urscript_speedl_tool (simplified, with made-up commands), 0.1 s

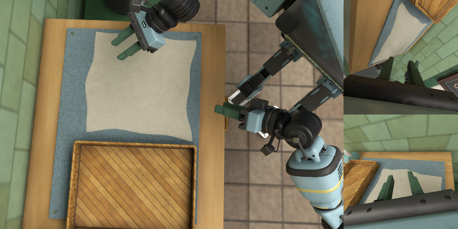R -141 823 314, -78 50 -37, -39 7 92, 35. L 137 846 157, -79 51 34, -60 -74 -31, 35. Camera 985, 0 99 16, 100 0 0

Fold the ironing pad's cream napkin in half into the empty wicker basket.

right: speedl(in_tool([-0.035, -0.014, 0.087, -0.31, 0.01, 0.14]), a=5)
right: rq_move(174)
left: speedl(in_tool([-0.065, -0.013, 0.098, 0.20, 0.31, 1.87]), a=5)
left: rq_move(174)
